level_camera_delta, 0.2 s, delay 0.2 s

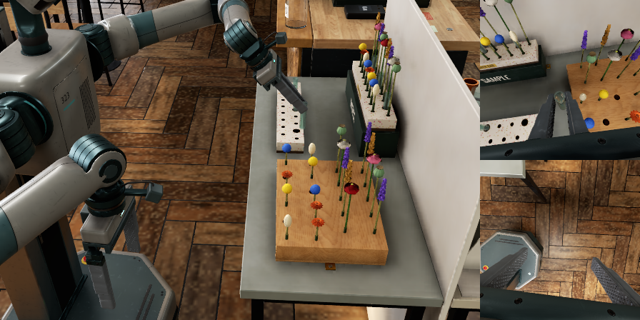R -231 740 671, 0 100 0, -17 0 -99, 128. L 162 721 1258, 65 76 -5, -8 0 -100, 20. Base. Camera 926, -1 58 81, 100 1 0

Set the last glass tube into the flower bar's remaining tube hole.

R500499500500500500500 L501551624500499500496 B500500500
